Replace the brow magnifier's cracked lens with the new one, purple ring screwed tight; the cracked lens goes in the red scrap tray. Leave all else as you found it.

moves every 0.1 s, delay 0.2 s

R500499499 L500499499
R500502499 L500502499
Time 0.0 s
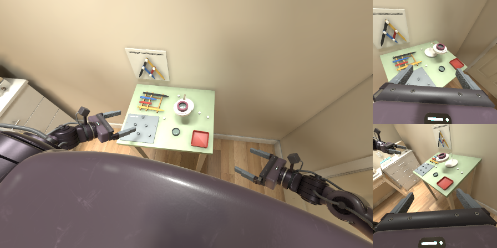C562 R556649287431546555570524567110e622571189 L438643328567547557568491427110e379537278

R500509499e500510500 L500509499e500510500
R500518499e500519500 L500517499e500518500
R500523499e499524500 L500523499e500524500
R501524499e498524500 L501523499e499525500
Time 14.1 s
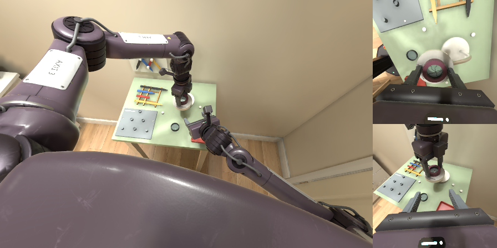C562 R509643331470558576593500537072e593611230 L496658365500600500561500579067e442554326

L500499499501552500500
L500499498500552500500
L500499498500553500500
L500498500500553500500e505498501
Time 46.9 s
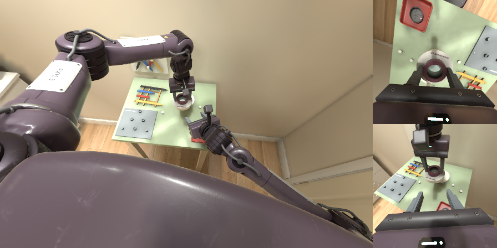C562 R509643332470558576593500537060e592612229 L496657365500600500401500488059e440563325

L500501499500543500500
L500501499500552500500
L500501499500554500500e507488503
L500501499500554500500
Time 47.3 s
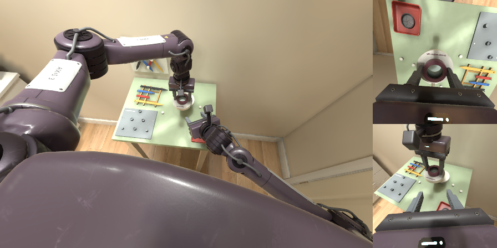C562 R509643332470558576593500537060e592612229 L496657365500600500405500530059e440560325

L500501499500554500500
L500500499500554500500
L501500499500554500500e508488501
L501500499500554500500
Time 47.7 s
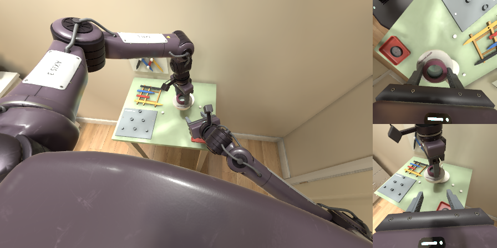C562 R509643332470558576593500537060e592612229 L496657365500600500448500585059e441556326

L501500499500554500500
L501500498500553500500
L500500498500553500500
L500500498500553500500
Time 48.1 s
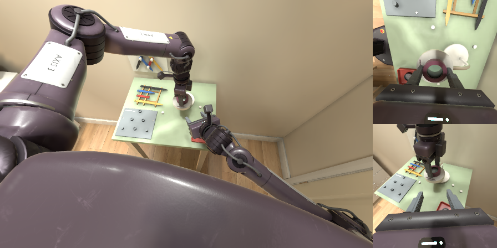C562 R509643332470558576593500537060e593612229 L496657365500600500526500596059e443551326

L500500498500553500500e505498501
L500500498500553500500e503502501
L500500498500553500500e503503500
L500500498500554500500e503503500
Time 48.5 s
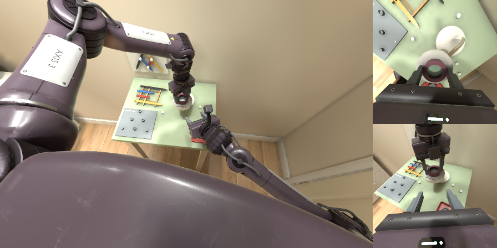C562 R509643331470558576593500537060e592612228 L496657365500600500588500547059e445547326

L500500498501554500500e503502499
Re499499501 L500500498501553500500e503502500
L500500498500553500500e503502501
L500500498500553500500e504502500
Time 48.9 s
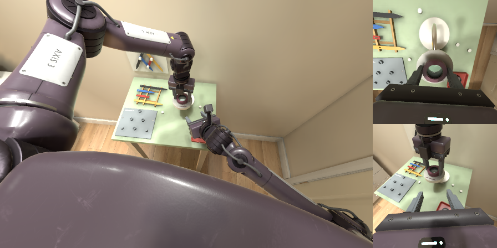C562 R509641331470558576593500537060e593612229 L496656365500600500595500468059e445546326

L500500498500553500500e504502500
L500500498500553501500e505503500
L500500498500554500500e503503500
L500500498500553500500e502504501
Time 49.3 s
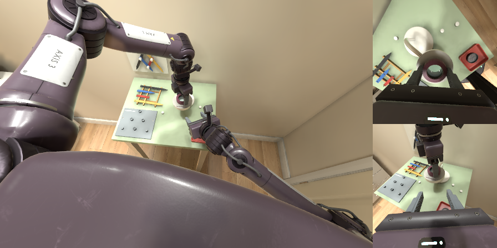C562 R509642331470558576593500537060e592612228 L496657365500600500543500410059e445547326

L500500499501553500500
L500500499500553500500
L500500499500553500500
L500500499501552500500
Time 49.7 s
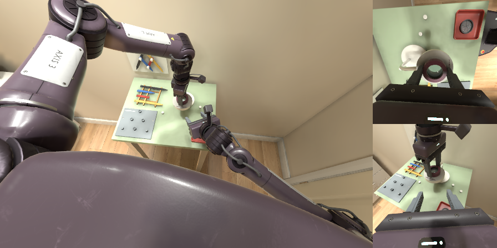C562 R509643331470558576593500537060e592612228 L496657364500600500464500407059e445547326

L500500499501548500500e514487499
L500500499500532500500e514486498
hold
L500500499500502500500
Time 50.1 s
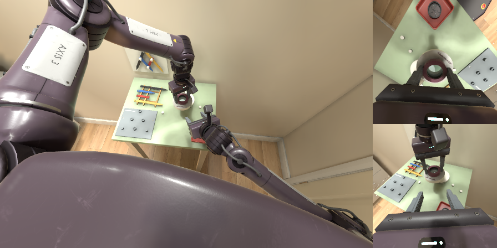C562 R509643331470558576593500537060e592613229 L496657365500600500407500464059e451539326

hold
L500500499500500500510
L500500499500500500508
hold
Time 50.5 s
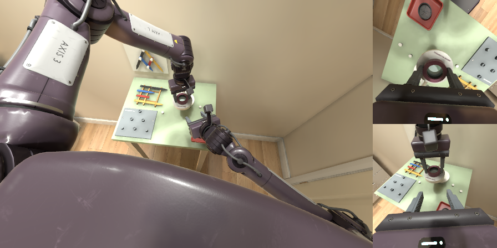C562 R509642331470558576593500537060e592612229 L496657365500600500405500469059e452538325

hold
L500499499500498500500
L500498499501481500500
L500498499501460500500
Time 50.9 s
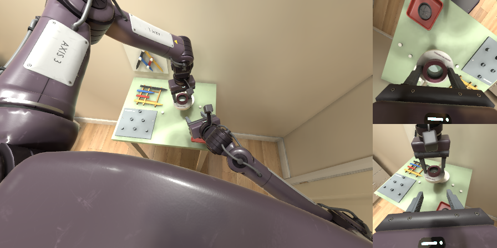C562 R509642331470558576593500537060e592612228 L496657364500600500405500469067e452538325

L499499498500450500500e489520502
L499500499500447500500
L499500499500447500500
L500499499500447500500
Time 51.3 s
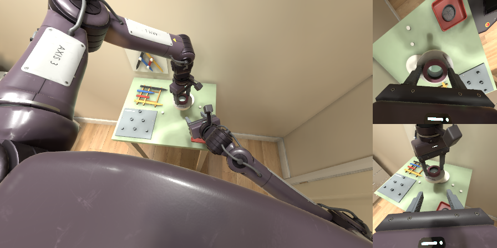C562 R509643331470558576593500537060e592612229 L496657364500600500439500421067e448543326

L500499499500447500500
L500499499501447500500
L500499499501447500500
L500499498500448500500
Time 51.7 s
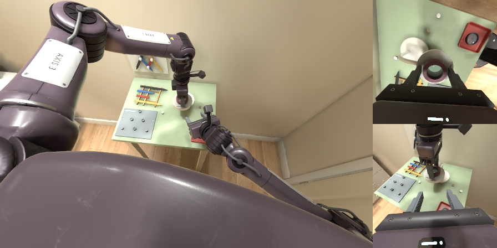C562 R509643331470558576593500537060e592612228 L496657365500600500515500401067e444550326

L499500498500447500500e499511499
L500500499500447500500
L501499499500447500500
L500499498500447500500
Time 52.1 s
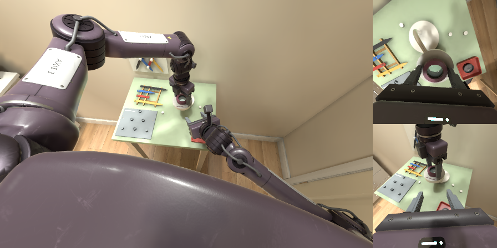C562 R509643331470558576593500537060e592612228 L496657364500600500582500443067e442555326

L500499498501447500500
L500499499501447500500
L499499499500447500500
L500499499500447500500e503508499
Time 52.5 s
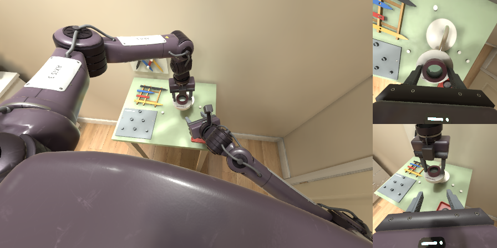C562 R509642331470558576593500537060e592612228 L496657364500600500595500530067e439561324

L501500499500447500500
L501499498500448500500
L500499498500448500500
L499499499500447500500e503505499
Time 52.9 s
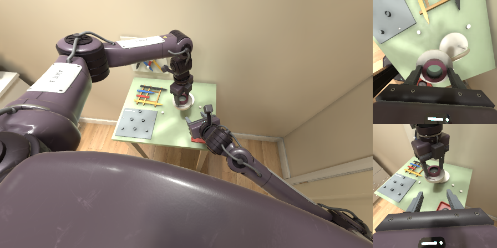C562 R509642331470558576593500537060e592612228 L496657365500600500553500585067e439564324

L499500499500447500500e503499500
L500499498500447500500
L501499498500447500500e503499500
L500499498500447500500
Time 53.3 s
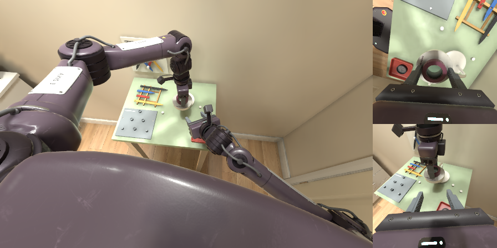C562 R509643331470558576593500537060e593612228 L496657365500600500476500597067e439567323

L501498499500447500500e504497501
L500500499500447500500
L500499499501447500500
L500499498500447500500e502507498
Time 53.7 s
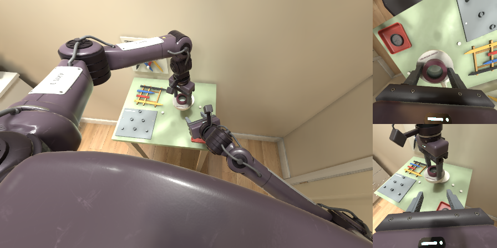C562 R509643331470558576593500537060e592612228 L496657365500600500413500550067e439567323

L500499498500447500500
L500499499500448500500
L500500498500465500500
L500499499500486500500
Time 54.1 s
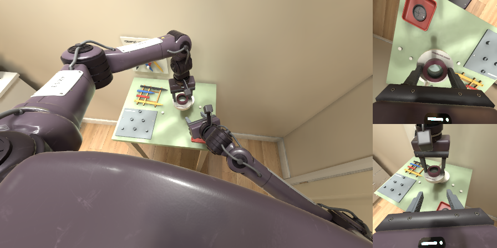C562 R509643331470558576593500537060e593612228 L496657365500600500404500472067e439569323

hold
hold
hold
hold
hold
